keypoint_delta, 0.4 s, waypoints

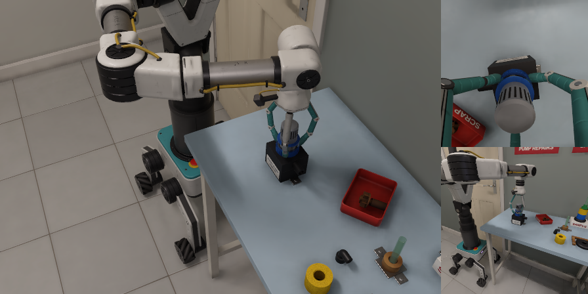R 145 890 824, 0 100 0, 26 0 96, 50, tips 0 -31 198, 27 16 199, -27 18 199. Camera 976, -2 74 68, 100 3 0

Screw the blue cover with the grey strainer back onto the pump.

R499499500477501533527501466t500546482i440469468m555460467
